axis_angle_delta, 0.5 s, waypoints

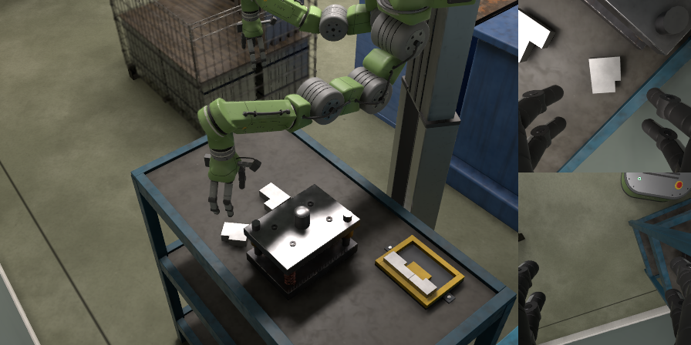R 444 -299 1051, 0 -1 -100, -17 99 -1, 126, tips 18 -74 147, 18 74 147, -18 74 147, -18 -74 147. L 574 472 1117, -1 0 -100, 36 93 0, 82, tips 18 49 146, 18 -49 147, -18 -49 146, -18 49 146. Base. Camera 543 1491 2152, -4 -73 -69, -99 10 -5

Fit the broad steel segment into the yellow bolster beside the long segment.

right position: 0.0 0.0 0.0; rotation: 0.94 -0.24 0.25 0.1
left position: -0.1 0.0 -9.1; rotation: 0.04 -0.07 1.00 5.9; gripper: 8.3; thumb: 0.0 0.0 0.0; index: 0.0 0.0 0.0; middle: 0.0 0.0 0.0; ring: 0.0 0.0 0.0
base: 0.0 0.0 0.0
